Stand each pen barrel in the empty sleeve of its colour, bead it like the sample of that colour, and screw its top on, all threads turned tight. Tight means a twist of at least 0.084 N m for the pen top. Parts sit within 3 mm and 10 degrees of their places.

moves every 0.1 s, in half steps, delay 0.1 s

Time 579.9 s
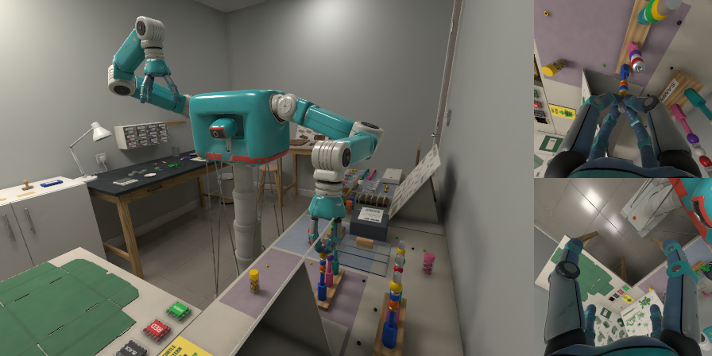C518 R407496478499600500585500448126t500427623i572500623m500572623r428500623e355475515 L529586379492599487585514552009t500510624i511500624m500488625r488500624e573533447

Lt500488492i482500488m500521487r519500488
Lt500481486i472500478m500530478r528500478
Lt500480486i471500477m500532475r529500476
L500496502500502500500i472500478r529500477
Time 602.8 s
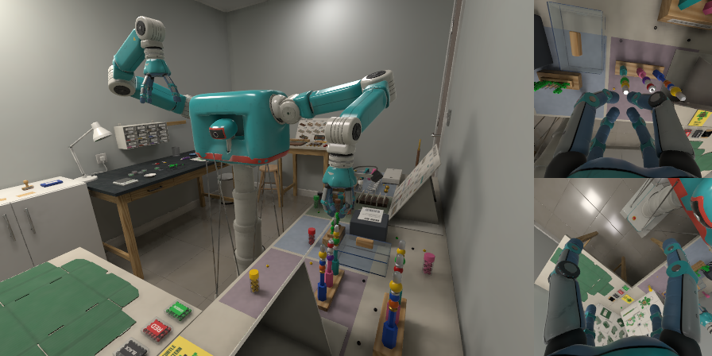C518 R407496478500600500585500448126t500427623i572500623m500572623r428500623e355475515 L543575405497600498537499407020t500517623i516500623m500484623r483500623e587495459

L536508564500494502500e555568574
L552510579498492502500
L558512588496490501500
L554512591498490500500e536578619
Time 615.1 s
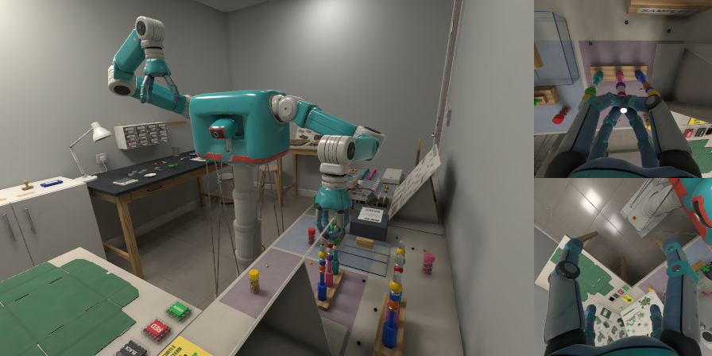C518 R407496478499600500585500448126t500427623i572500623m500572623r428500623e355476515 L536584390497600494525495403008t500511622i510500623m500489623r489500623e578538453

Li491502495m501508496r509502495
Li491502495m501508496r509502495
Li491502495m501508496r509502495
Li491502495m501508496r509502496
Li491502495m501508496r509502496
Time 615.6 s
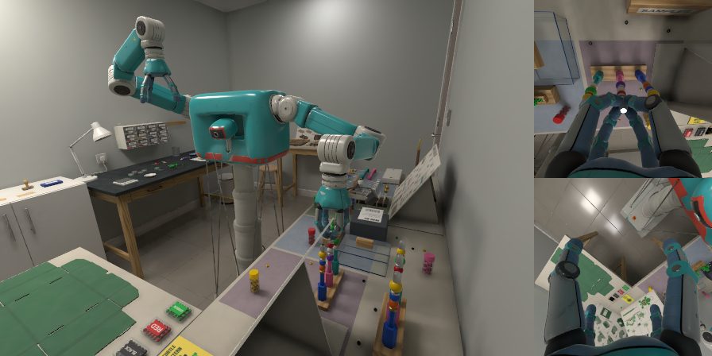C518 R407496478499600500585500448126t500427623i572500623m500572623r428500623e355476515 L536584390497600494525495403008t500511622i510500622m500490623r489500623e578538453

Li491502495m501508496r509502496
Li491502495m501508496r509502495
Li491502495m501508496r509502495
Li491502495m501508496r509502495
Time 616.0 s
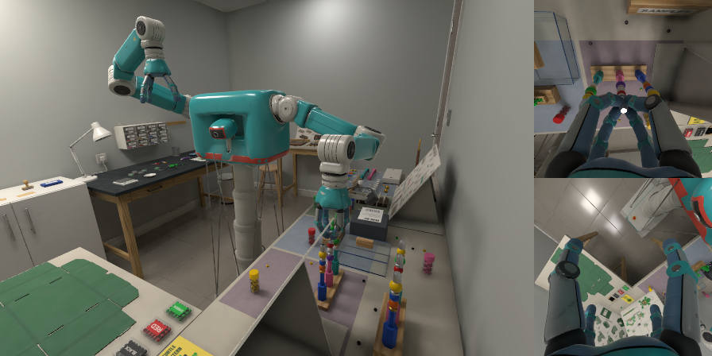C518 R407496478499600500585500448126t500427623i572500623m500572623r428500623e355476515 L536584390497600494525495403008t500511622i510500622m500490623r489500623e578538453

Li491502495m501508496r509502495
L501498504i491502495m501508496r509502495
Li491502495m501508496r509502495
L502498502i491502495m501508496r509502495
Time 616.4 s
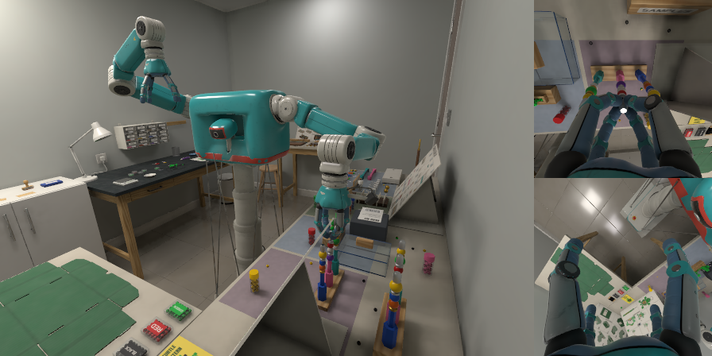C518 R407496478499600500585500448126t500427623i572500623m500572623r428500623e355476515 L536584391497600494525495403008t500511622i510500622m500490623r489500623e578538453

L502500500i491502495m501508496r509502496
L500502500i491502495m501508496r509502496
L500502502i491502495m501508496r509502496
L500502502i491502495m501508496r509502495
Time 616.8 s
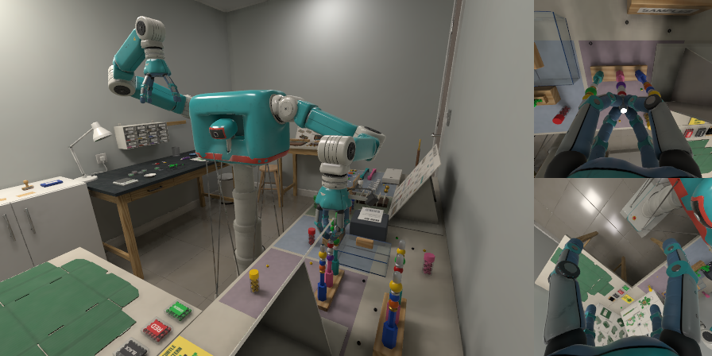C518 R407496478499600500585500448126t500427623i572500623m500572623r428500623e355476515 L536584390497600494525495403008t500511622i510500622m500490623r489500623e578538453

L500502502i491502495m501508496r509502495
L500502502i491502495m501508496r509502495
Li491502495m501508496r509502495
Li491502495m501508496r509502495
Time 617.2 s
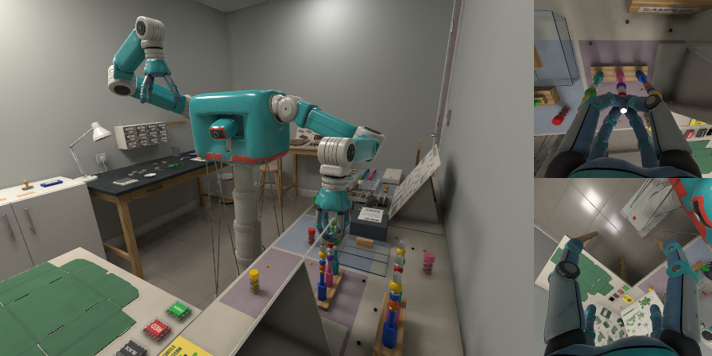C518 R407496478499600500585500448126t500427623i572500623m500572623r428500623e355476515 L536585391497600494525495403008t500511622i510500622m500490623r489500623e578538454

Li491502495m501508496r509502495
Li491502495m501508496r509502496
L500498500i491502495m501508496r509502496
L500500500i491502495m501508496r509502496
L500502500i491502495m501508496r509502495
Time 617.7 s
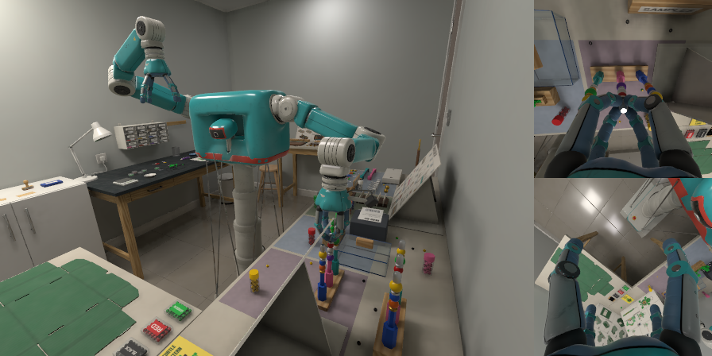C518 R407496478499600500585500448126t500427623i572500623m500572623r428500623e355476515 L536586391497600494525495403008t500511622i510500622m500490623r489500623e578538454

Li491502495m501508496r509502495
Li491502495m501508496r509502495
Li491502495m501508496r509502495
Li491502495m501508496r509502496
L500498502500504500500i491502495m501508496r509502496
L500498502500522498500i490502495m501508496r509502495
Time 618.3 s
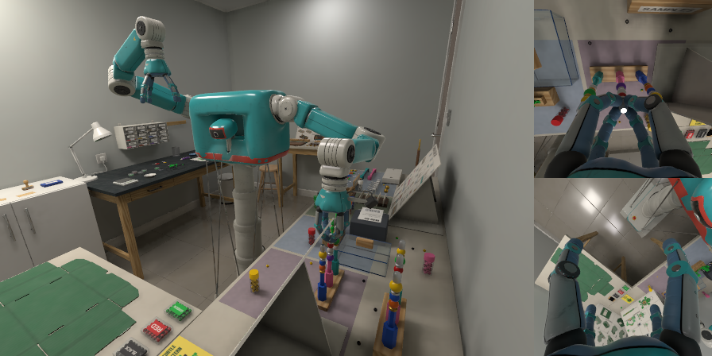C518 R407496478499600500585500448126t500427623i572500623m500572623r428500623e355476515 L536586390497600494524495403008t500511622i510500622m500490622r489500623e578539454

L500500500497546497500i491502495m501508496r509502495
L500500500497570497500i491502495m501508496r509502495e504490499
L502498502497588495500i490502495m501508496r509502495
L502498502494596493500i491502495m501508496r509502495
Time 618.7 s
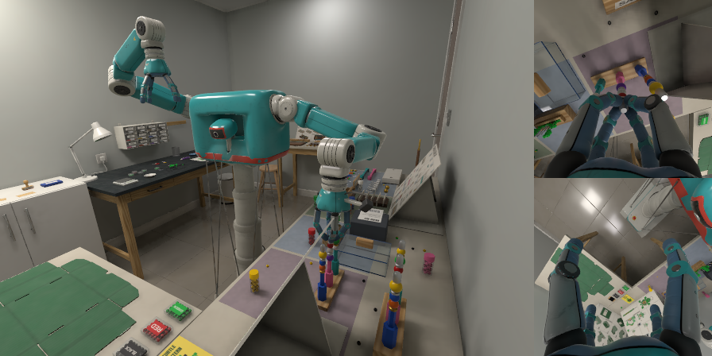C518 R407496478499600500585500448126t500427623i572500623m500572623r428500623e355476515 L536586391496600494483494402008t500511622i510500622m500490622r489500622e578537453

L500498500495596495500i491502495m501508496r509502496
L500498500497596495500i490502495m501508496r509502496e503484497
L500498502495598495500i490502495m501508496r509502496
L502498502495598495500i491502495m501508496r509502495
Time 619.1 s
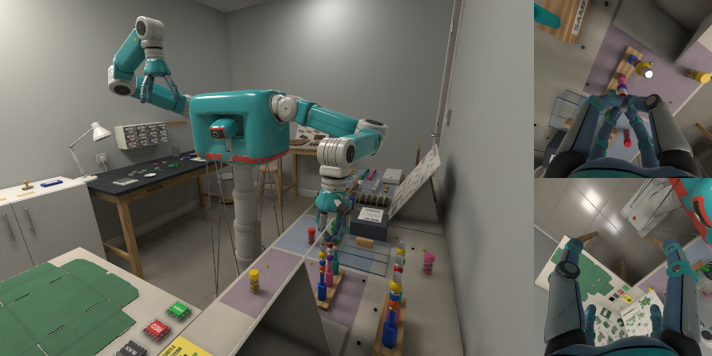C518 R407496478499600500585500448126t500427623i572500623m500572623r428500623e355475515 L536586390497600494427494432008t500511622i510500622m500490622r489500623e579532452

L502498502494598493500i490502495m501508496r509502495
L500498500494598493500i490502495m501508496r509502496e502492500
L500498500497596495500i490502495m501508496r509502496
L500498500497596495500i490502494m501508496r509502496
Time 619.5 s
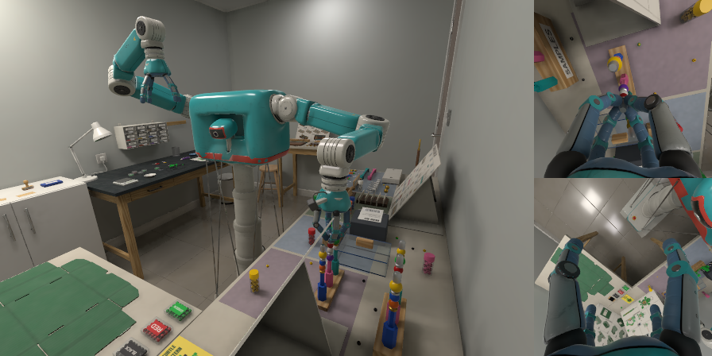C518 R407496478499600500585500448126t500427623i572500623m500572623r428500623e355475515 L536586391496600494401497510008t500511622i510500622m500490622r489500622e580529452

L500498500494598493500i490502494m501508496r509502496
L500498502494598493500i490502494m501508496r509502496
L502498502497596495500i490502495m501508496r509502496
L502498500497596495500i490502495m501508496r509502496e500496498
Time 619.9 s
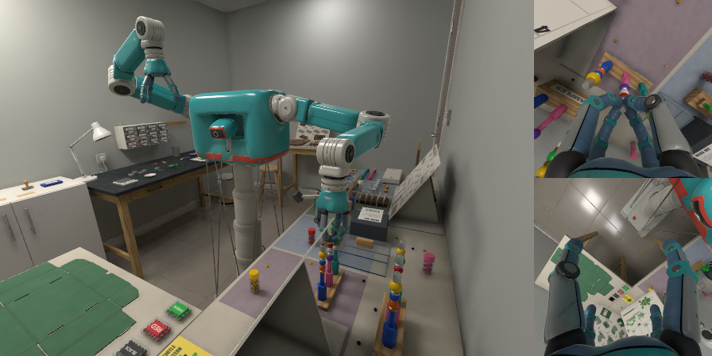C518 R407496478499600500585500448126t500427623i572500623m500572623r428500623e355475515 L536586391497600494433502574008t500511622i510500622m500490622r490500623e581525451

L500498500495598495500i490502495m501508496r509502496
L500498502495598495500i490502494m501508496r508502496
L500498502494594493500i489502494m501508495r508502495
L500498500497578495500i489502494m501509495r508502495
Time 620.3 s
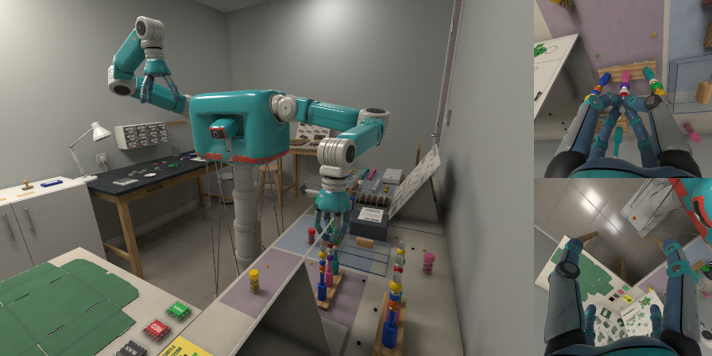C518 R407496478499600500585500448126t500427623i572500623m500572623r428500623e355476515 L536586391497600494501506600008t500511622i510500622m500490623r490500623e581523451

L500498500497558497500i490502494m501509495r509502495
L502498502498532498500i490502494m501508496r509502496
Li490502494m501508496r509502496
L500498502500502500500i490502495m501509496r509502496
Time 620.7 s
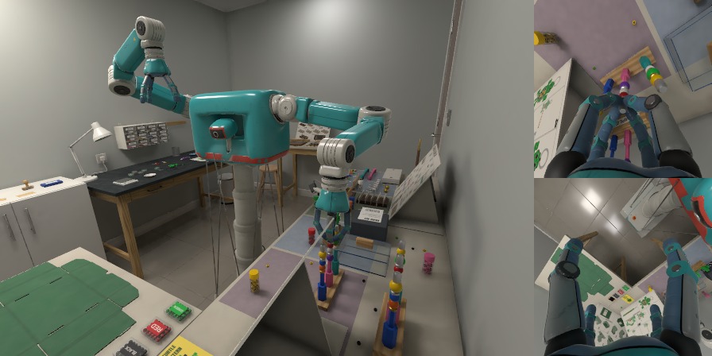C518 R407496478499600500585500448126t500427623i572500623m500572623r428500623e355475515 L536586391497600494537507593008t500511622i510500622m500489622r489500622e581522451

L500498500i490502495m501509496r509502496
Li490502495m501509496r509502496
Li490502494m501509495r509502495
Lt500497498i494501497m501505497r505501497
Lt500499500i499500500m500501500r501500500
Lt500501500i501500500m500499500r499500500
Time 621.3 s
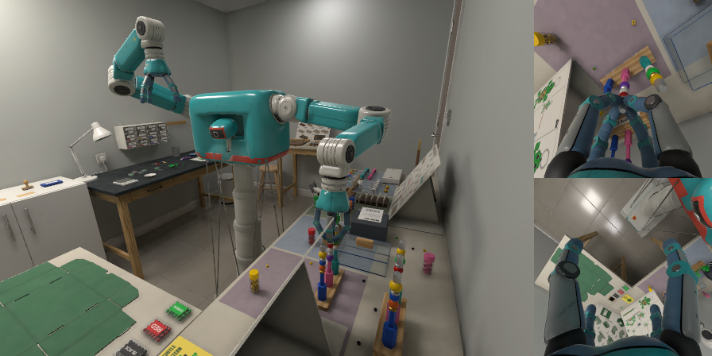C518 R407496478499600500585500448126t500427623i572500623m500572623r428500623e355475515 L536586390497600494537507593008t500511622i511500622m500489623r489500623e581522450

Lt500503500i503500500m500497500r497500500
Lt500504500i504500500m500496500r496500500
Li503500500
Lm500497500r497500500
Lt500502500i502500500m500497500r498500500
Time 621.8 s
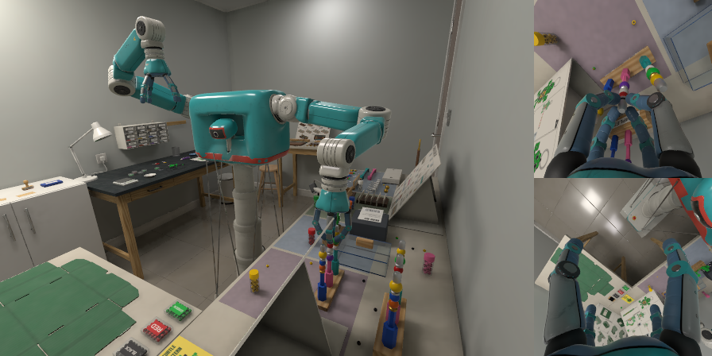C518 R407496478499600500585500448126t500427623i572500623m500572623r428500623e355476515 L536586390497600494537507593016t500515622i514500623m500485623r485500623e581522451

L500498502502498500500i502500500r498500500
L500498502504494499500
L500496500504482499500
L500496500502464502500t500501501i501500501
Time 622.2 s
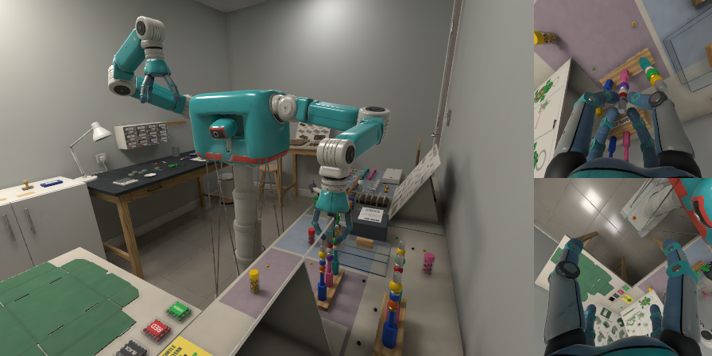C518 R407496478499600500585500448126t500427623i572500623m500572623r428500623e355475515 L536586391497600496533505594020t500517622i516500623m500483623r483500623e581522450

L500498502501442504500e501510504
L500498502503418503500
L502498502503404503500
L502498502503400505500
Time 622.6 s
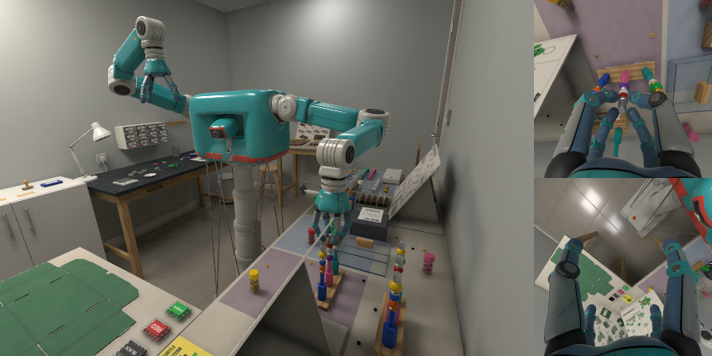C518 R407496478499600500585500448126t500427623i572500623m500572623r428500623e355475515 L536586390497600496483504598022t500518623i517500623m500483623r483500623e580524450

L500498502503400505500e498514502
L500498502503400505500
L500498502503400505500
L500496502505400505500
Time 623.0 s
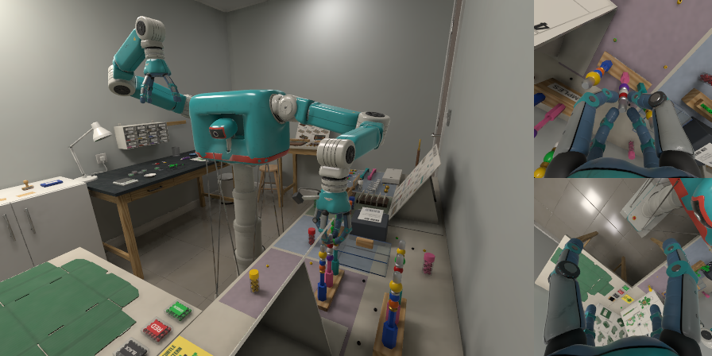C518 R407496478499600500585500448126t500427623i572500623m500572623r428500623e355475515 L536586390497600495419500559022t500518623i517500624m500483623r483500623e580526451

L500496500505400505500e497518503
L500496500503400505500
L502498502503400503500
L500498502503400503500
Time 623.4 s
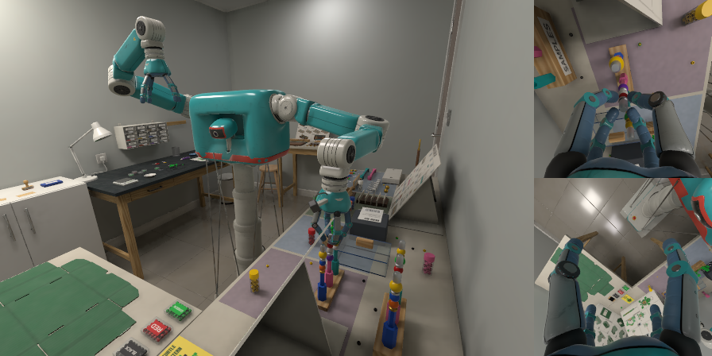C518 R407496478499600500585500448126t500427623i572500623m500572623r428500623e355475515 L536586390497600496401496486022t500518623i517500624m500483623r483500623e580529451

L500498502503400505500e497520503
L500498502503400505500
L500498502503400505500
L500496500503400503500
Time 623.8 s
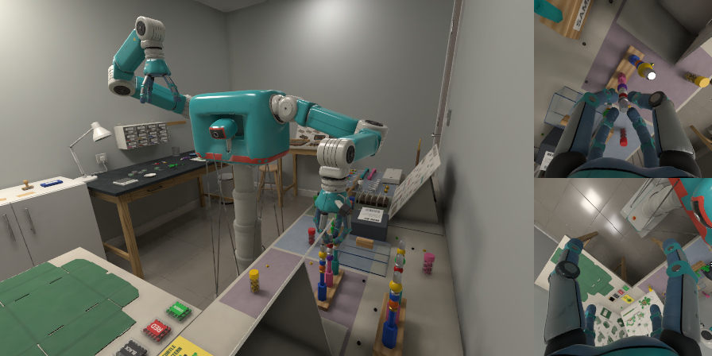C518 R407496478499600500585500448126t500427623i572500623m500572623r428500623e355476516 L536586391497600495438494421022t500518623i517500624m500483623r483500623e579533452

L500498502505400505500e490524502
L500498502505400505500
L502498502503400503500
L500498500503400503500
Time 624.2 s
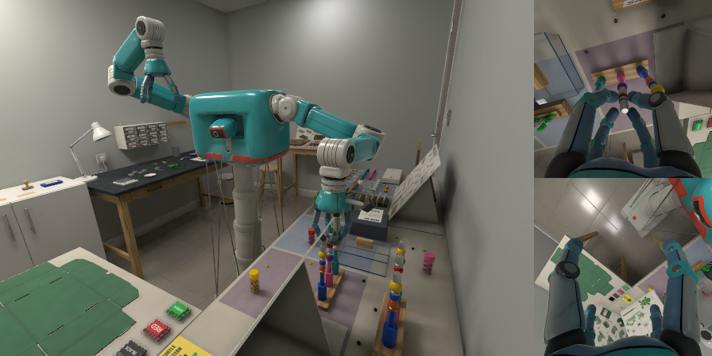C518 R407496478499600500585500448126t500427623i572500623m500572623r428500623e355475515 L536586391497600496510496401022t500518623i517500624m500483623r483500623e578537453

L500498502503400505500e488528502
L500496500503400505500
L500498502503400505500
L500498502503402505500
